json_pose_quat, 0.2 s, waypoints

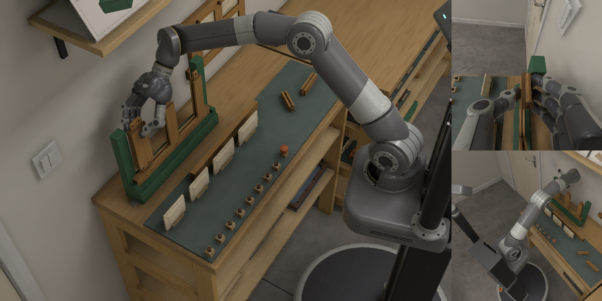R 789 91 268, 27 59 -76, 94 -33 7, 14, tips 0 -21 175, 30 16 179, 0 17 177, -30 17 178. Base. Camera 113 1133 1505, 24 -62 -75, -95 -31 -5
{"arm": {"position": [0.789, 0.091, 0.268], "rotation": [0.170, -0.759, -0.552, -0.301], "gripper": 0.014, "thumb": [0.000, -0.021, 0.175], "index": [0.030, 0.016, 0.179], "middle": [0.000, 0.017, 0.177], "ring": [-0.030, 0.017, 0.178]}, "base": [0.000, 0.000, 0.000]}

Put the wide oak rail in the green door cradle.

{"arm": {"position": [0.789, 0.090, 0.262], "rotation": [0.164, -0.760, -0.550, -0.304], "gripper": 0.000, "thumb": [0.000, 0.000, 0.167], "index": [0.030, 0.003, 0.174], "middle": [0.000, 0.007, 0.173], "ring": [-0.030, 0.006, 0.174]}}
